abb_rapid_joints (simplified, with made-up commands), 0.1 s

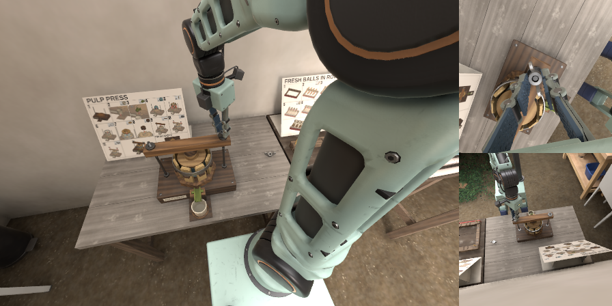R joints -41 1 -26 113 -7 63 68, 410 67 280, 7 -11 -99, -77 -64 1, 22. Torso joints 338. Base. Camera -6 121 668, 62 -12 -78, -19 -98 0
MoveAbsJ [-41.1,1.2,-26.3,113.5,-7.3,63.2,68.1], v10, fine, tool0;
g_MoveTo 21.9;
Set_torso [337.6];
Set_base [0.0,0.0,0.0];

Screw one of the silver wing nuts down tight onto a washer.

MoveAbsJ [-41.1,1.2,-26.2,113.6,-7.3,63.1,68.1], v10, fine, tool0;
g_MoveTo 36.1;
Set_base [0.0,-0.1,0.0];
